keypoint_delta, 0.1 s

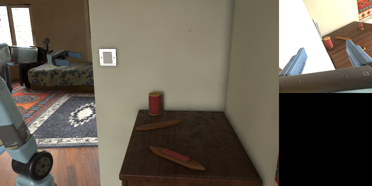R -332 215 1307, 93 7 -35, -36 18 -92, 94. Camera 467, 0 29 96, 100 1 0

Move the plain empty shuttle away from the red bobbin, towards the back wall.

R500500500490506473512495528
